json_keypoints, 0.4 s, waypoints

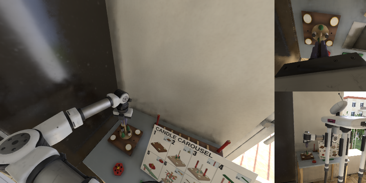R 602 242 947, -1 -1 -100, 15 -99 1, 7. Base. Camera 253 29 1490, 77 27 -58, 33 -94 0
{"arm": {"points": [602.8, 243.3, 1066.5, 600.2, 255.6, 946.4, 604.2, 228.9, 946.7]}, "base": [0.0, 0.0, 0.000]}

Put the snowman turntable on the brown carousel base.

{"arm": {"points": [601.1, 245.1, 1063.7, 598.9, 254.0, 943.6, 602.1, 234.0, 943.8]}, "base": [-0.1, 0.1, 0.000]}
